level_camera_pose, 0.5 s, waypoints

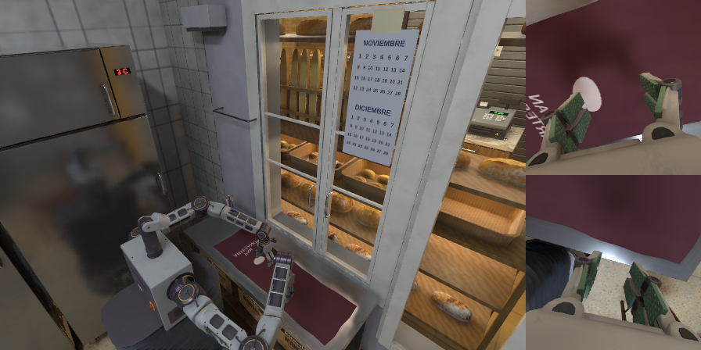R 56 1166 859, 0 100 0, 70 0 -72, 49. L -41 1291 1197, -1 100 0, 70 0 -72, 90. Camera 1944, -2 50 87, 100 4 0
R514791465500600500570500428049 L490823549499600500570500428090

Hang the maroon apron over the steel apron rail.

L490833549500600500570500428090
